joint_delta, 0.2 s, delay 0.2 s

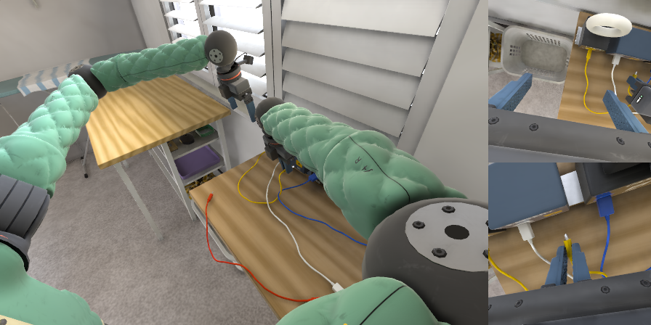R joints 103 -8 -105 83 -88 72 -102, 700 370 67, 21 4 -98, 22 -98 1, 10. L joints 126 84 -113 119 89 -91 50, 627 545 202, 20 6 -98, 28 -96 0, 110. Torso joints 538. Camera 459 -151 575, 16 76 -64, 95 -29 -12

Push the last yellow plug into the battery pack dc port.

R483491497471495489446490
